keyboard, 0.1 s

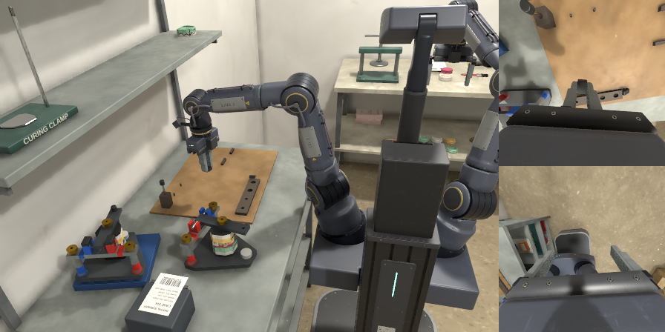R 633 488 1248, 0 100 0, 96 0 -27, 110. L -188 654 1070, 0 100 0, 50 0 86, 17. Base. Camera 799, -4 53 85, 100 7 0

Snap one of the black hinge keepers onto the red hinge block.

L> a1 r4 s25 q1 x9
